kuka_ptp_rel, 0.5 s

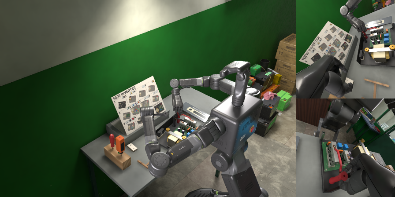R joints 78 22 -88 62 116 -94 -107, 463 -100 108, 0 0 -100, -84 55 0, 12, tips 15 26 124, 15 64 126, 7 43 74, -10 40 66, -21 39 59. L joints 43 83 -27 123 99 -69 -8, 366 303 273, 0 0 -100, -71 71 0, 19, tips 15 -23 124, 15 -71 125, 6 -43 74, -10 -40 66, -22 -39 59. Torso joints 366. Base. Camera -531 1197 1375, 58 -57 -57, -70 -71 -1

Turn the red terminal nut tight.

R: PTP_REL {A1 -1.36, A2 13.55, A3 0.12, A4 18.54, A5 -1.49, A6 26.08, A7 36.25}
R: GRIP(0.0)
R: SET_thumb({thumb_x 1.3, thumb_y 12.5, thumb_z -3.4})
R: SET_index({index_x 2.7, index_y -11.9, index_z -3.7})
R: SET_middle({middle_x 0.1, middle_y 0.1, middle_z -5.8})
R: SET_ring({ring_x 0.1, ring_y 0.1, ring_z -5.6})
R: SET_little({little_x 1.3, little_y 1.6, little_z -4.6})
L: PTP_REL {A1 0.14, A2 0.09, A3 0.13, A4 0.02, A5 0.20, A6 -0.14, A7 0.02}
L: GRIP(19.0)
SET_torso({t1 -1.4})
